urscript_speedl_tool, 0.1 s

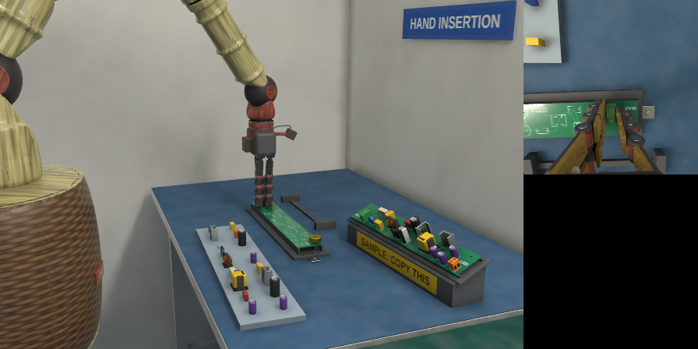R -7 419 1361, -1 100 -1, -31 1 95, 16. Base. Camera 466, 0 25 97, 100 2 0

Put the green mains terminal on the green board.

speedl(in_tool([0.003, 0.007, -0.020, 0.00, 0.00, 0.00]), a=5)
rq_move(204)
set_base([0.000, 0.000, 0.00])
